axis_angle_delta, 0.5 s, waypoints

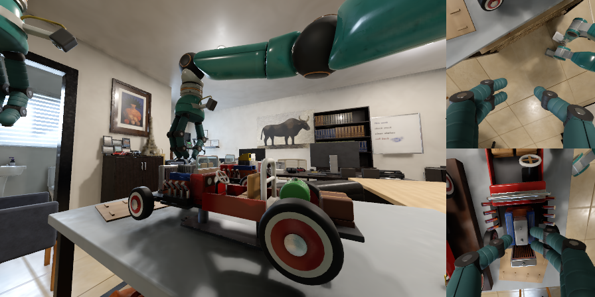R 576 13 170, -2 2 -100, -76 65 2, 26, tips 0 -21 146, 12 22 147, -12 23 147. L 397 253 216, 0 0 -100, -94 -35 0, 39, tips 0 29 145, 12 -28 147, -12 -28 146. Base. Camera 178 -14 154, 99 -16 7, -16 -99 0

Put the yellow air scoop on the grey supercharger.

right position: -5.0 -9.6 3.6; rotation: 0.00 -0.06 -1.00 5.3; gripper: 3.1; thumb: 0.0 -0.3 0.0; index: 0.0 0.1 0.0; middle: 0.0 0.1 0.0
left position: 0.7 -14.9 0.1; rotation: 0.00 0.01 -1.00 15.1; gripper: 4.0; thumb: 0.0 0.0 0.0; index: 0.0 0.0 0.0; middle: 0.0 0.0 0.0
base: 0.0 0.0 0.0
